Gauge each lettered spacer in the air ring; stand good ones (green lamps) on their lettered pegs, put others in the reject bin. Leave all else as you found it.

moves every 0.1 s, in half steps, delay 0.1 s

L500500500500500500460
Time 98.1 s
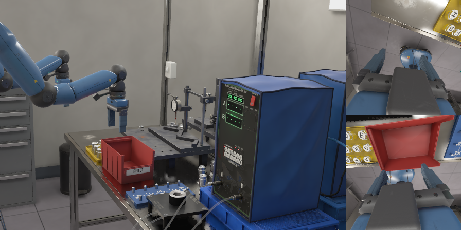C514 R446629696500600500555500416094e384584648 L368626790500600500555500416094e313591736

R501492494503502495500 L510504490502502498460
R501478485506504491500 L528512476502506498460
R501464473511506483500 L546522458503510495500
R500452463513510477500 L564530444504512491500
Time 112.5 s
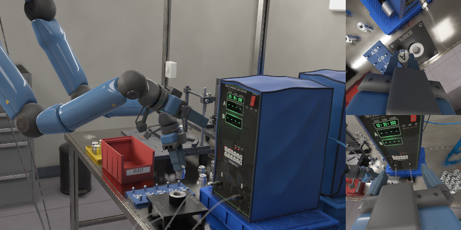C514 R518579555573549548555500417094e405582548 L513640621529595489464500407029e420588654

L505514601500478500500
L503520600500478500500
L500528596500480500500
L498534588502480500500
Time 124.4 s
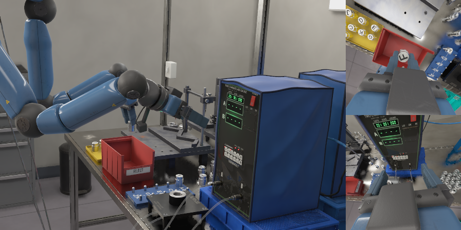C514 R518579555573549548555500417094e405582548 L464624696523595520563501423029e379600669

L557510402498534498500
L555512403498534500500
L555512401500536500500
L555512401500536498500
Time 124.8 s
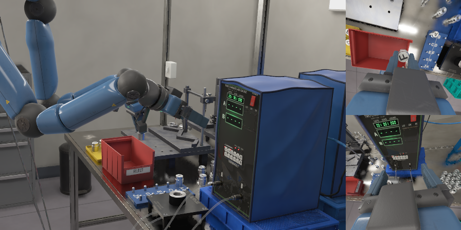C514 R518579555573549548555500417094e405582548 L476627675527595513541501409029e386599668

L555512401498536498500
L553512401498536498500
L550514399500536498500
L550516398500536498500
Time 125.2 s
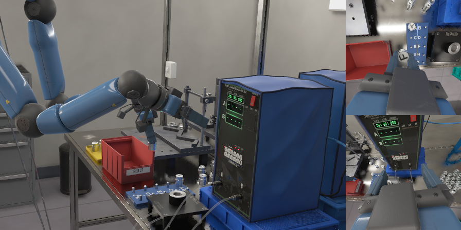C514 R518579555573549548555500417094e405582548 L488630653530595505516500401029e395598665

L548518398500536500500
L546520398500536500500
L544524399498534498500
L542526399498534498500
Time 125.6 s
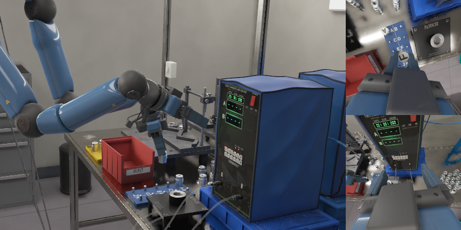C514 R518579555573549548555500417094e405582548 L498635631530595497489500401029e406595659

L541530402500534500500
L536530411500532500500
L531530422498528498500
L525528435498524498500
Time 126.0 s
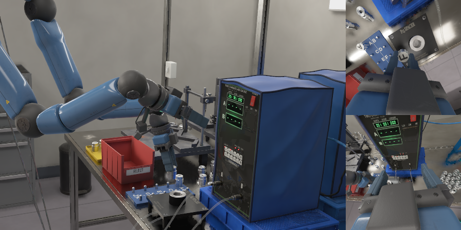C514 R518579555573549548555500417094e405582548 L506642612528595490466500406029e417589651

L520524449500518498500
L515516462500514498500
L511512475500510500500
L505506487
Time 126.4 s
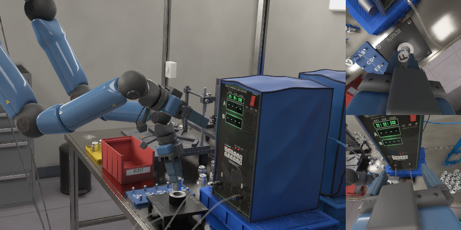C514 R518579555573549548555500417094e405582548 L510647603527595487456500410029e422585647

L501500496500502498500
hold
L498498500
hold
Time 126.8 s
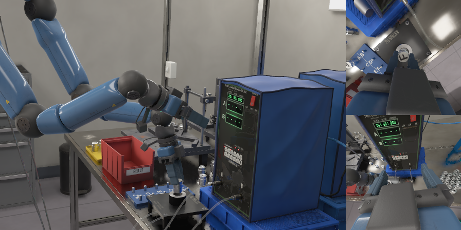C514 R518579555573549548555500417094e405582548 L510647603528595487455500411029e422585646

hold
hold
L501498496
L500498492
L498502492
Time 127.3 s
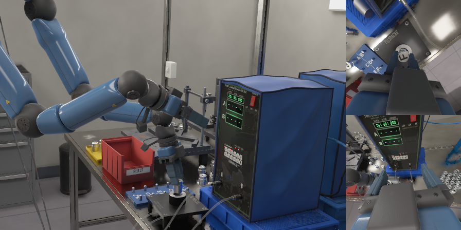C514 R518579555573549548555500417094e405582548 L510647602528595487455500411029e423585646

L500506498
L500506500
L500506500498500500500
L498508500
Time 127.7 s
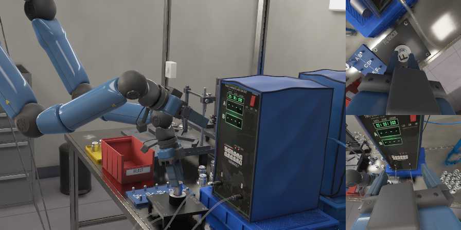C514 R518579555573549548555500417094e405582548 L510649601527595486455500411029e423584646

L498508500
L500510500
L500510500
L500506500
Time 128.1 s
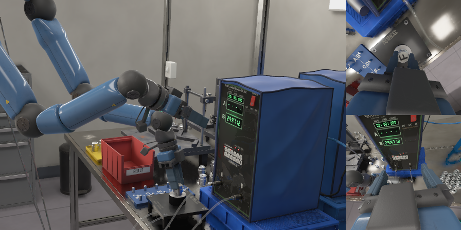C514 R518579555573549548555500417094e405582548 L510652602527595486455500411029e423584646

L500506500
L500506500
L500506498
hold
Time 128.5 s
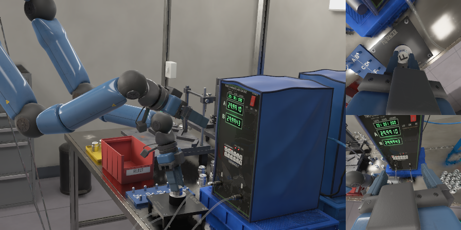C514 R518579555573549548555500417094e405582548 L510653602527595486455500411029e424584645

hold
L500502500
hold
hold
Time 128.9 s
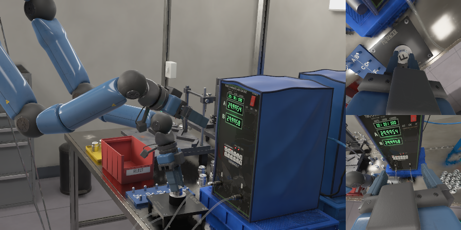C514 R518579555573549548555500417094e405582548 L510653602527595486455500411029e424584645

hold
hold
hold
hold
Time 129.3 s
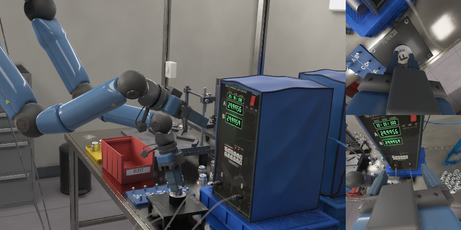C514 R518579555573549548555500417094e405582548 L510653602528595486455500411029e424584645

hold
hold
L500482500
L496462503
L486450521500494500500
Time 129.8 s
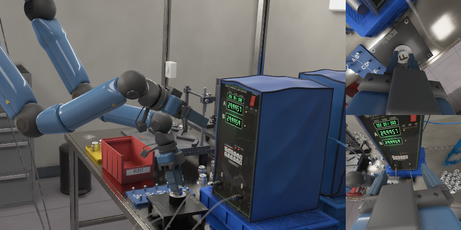C514 R518579555573549548555500417094e405582548 L510651602527595486455500411029e423585646

L473450547500488500500
L461452569500484502500
L453456586500480502500
L450464592502478502500
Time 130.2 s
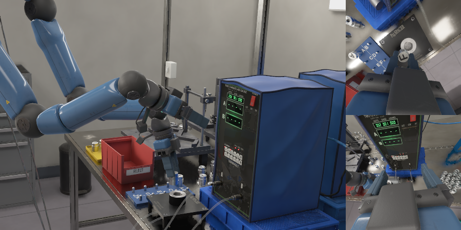C514 R518579555573549548555500417094e405582548 L503640613528595489464499407029e413592654

L450468594502478502500
L448470595500476502500
L446472595500476502500
L446474595502476502500
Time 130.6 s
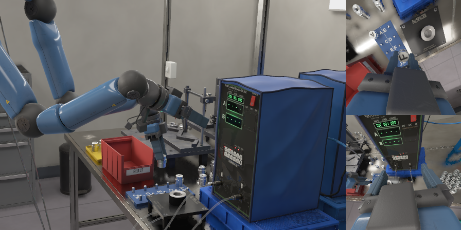C514 R518579555573549548555500417094e405582548 L492633634528596494480499402029e400597662

L444476595500476502500
L443482598500474502500
L443486596500472502500
L442486594500474502500
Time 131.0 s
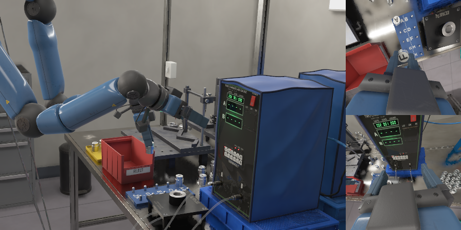C514 R518579555573549548555500417094e405582548 L480629655528596499499499400029e388599667

L441488596503474504500
L440490594503474504500
L440492594500474502500
L438496595500474502500
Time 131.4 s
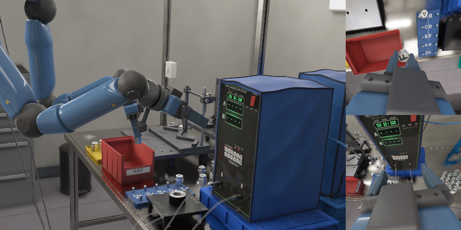C514 R518579555573549548555500417094e405582548 L467626675526597504518500402029e377600668

L438500593500474502500
L442502584500476502500
L446502573500478502500
L459502556500484502500
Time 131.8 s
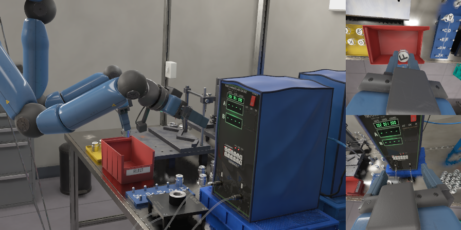C514 R518579555573549548555500417094e405582548 L454627694523597508536499407029e370599665

L472500541502488502500
L483500524
L492500510
hold
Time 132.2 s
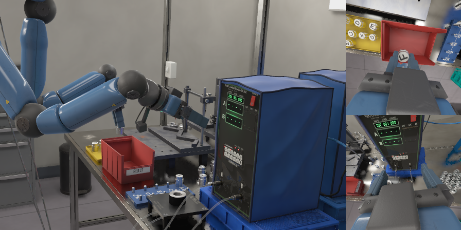C514 R518579555573549548555500417094e405582548 L449627702522597510543500410029e368599664

hold
L500498500
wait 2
L502518502499500504500
L507538503495500507500
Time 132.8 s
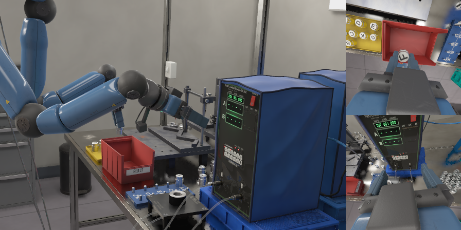C514 R518579555573549548555500417094e405582548 L449629702521597510543500410029e369599664

L511558502494500511500
L511574502495500513500
L506580501494500511500
L502580500494500509500
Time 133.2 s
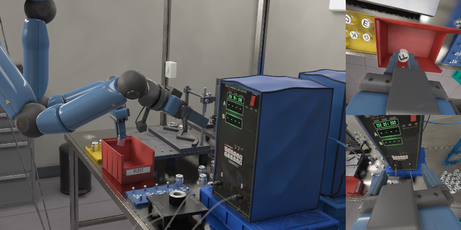C514 R518579555573549548555500417094e405582548 L451645702511599505543500410029e373599666

L500576500496500509500
L498570498496500509500
L498556498497502507500
L498542500499500504500
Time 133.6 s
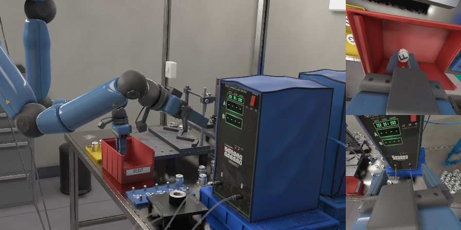C514 R518579555573549548555500417094e405582548 L451661702505600502542500409029e376600667

L498528500498500502500
L498516498
L500506498
hold
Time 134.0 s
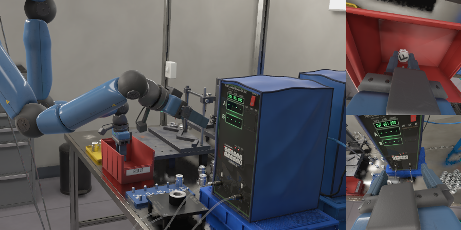C514 R518579555573549548555500417094e405582548 L451665702504600501542500409029e376600668

hold
L498498500
L498502500
L498506500
L500506500
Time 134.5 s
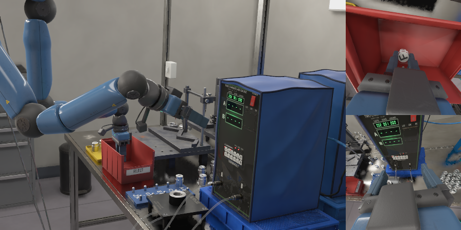C514 R518579555573549548555500417094e405582548 L451666702504600501542500409029e376600668

L500506500
hold
hold
L500502500500500502510
